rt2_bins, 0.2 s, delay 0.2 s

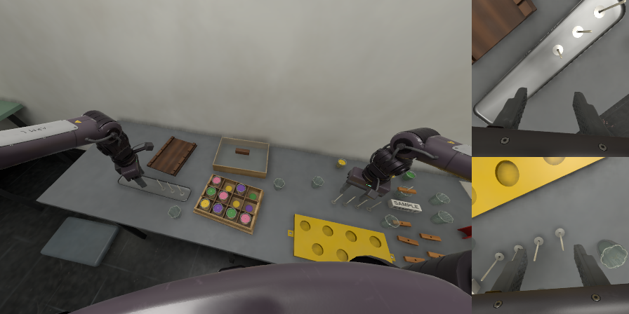R 350 -490 972, 0 0 -100, 64 77 0, 58. L 545 316 968, 0 -1 -100, -95 -31 1, 58. Base. Head -9 52. Camera 131 -4 1567, 61 -10 -79, -15 -99 1

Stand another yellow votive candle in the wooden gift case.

0 128 127 127 129 128 128 120 128 127 128 129 128 128 121 125 90 141 128 128
